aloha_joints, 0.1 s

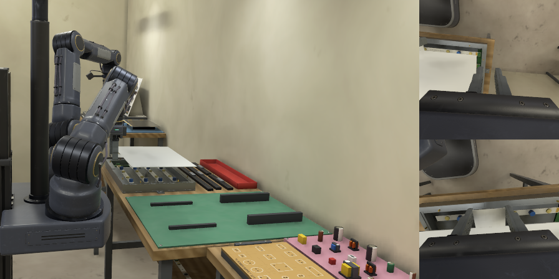R joints -62 72 22 53 -28 78 84, 249 335 94, 0 0 -100, 1 100 0, 59. L joints 46 4 -6 77 -12 83 -52, 270 581 240, 0 0 -100, 0 100 0, 21. Torso joints 444. Base. Camera -70 -1522 465, 35 92 -15, 94 -35 6
[0.806, 0.073, -0.097, 1.338, -0.209, 1.452, -0.909, 0.19, -1.079, 1.263, 0.379, 0.933, -0.480, 1.359, 1.465, 0.54, 0.444, 0.000, 0.000, 0.000]

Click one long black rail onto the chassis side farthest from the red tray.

[0.806, 0.072, -0.096, 1.338, -0.209, 1.452, -0.908, 0.19, -1.120, 1.307, 0.376, 0.854, -0.479, 1.383, 1.473, 0.45, 0.444, 0.000, 0.000, 0.000]
